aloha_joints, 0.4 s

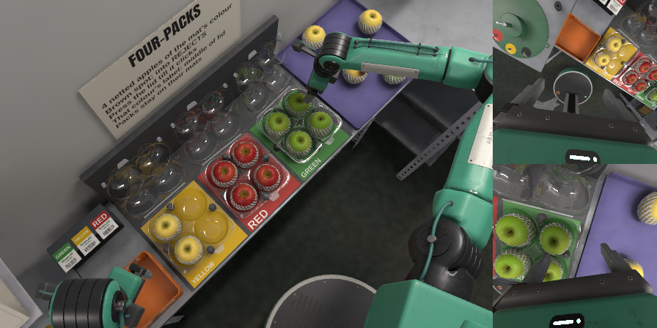R joints 46 96 -60 101 87 -67 3, 454 -652 112, 16 -6 -99, 6 -100 7, 94. L joints 113 25 -87 88 -69 103 -113, 575 73 406, 0 0 -100, 0 -100 0, 110. Torso joints 677. Base. Camera 380 -12 1193, 13 -29 -95, -92 -40 0
[1.971, 0.428, -1.518, 1.543, -1.207, 1.792, -1.976, 1.00, 0.803, 1.680, -1.040, 1.754, 1.518, -1.173, 0.057, 0.85, 0.677, 0.000, 0.000, 0.000]

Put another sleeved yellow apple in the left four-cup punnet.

[1.971, 0.428, -1.518, 1.542, -1.207, 1.793, -1.977, 1.00, 0.876, 1.624, -1.085, 1.446, 1.580, -1.188, -0.171, 0.85, 0.677, 0.000, 0.000, 0.000]
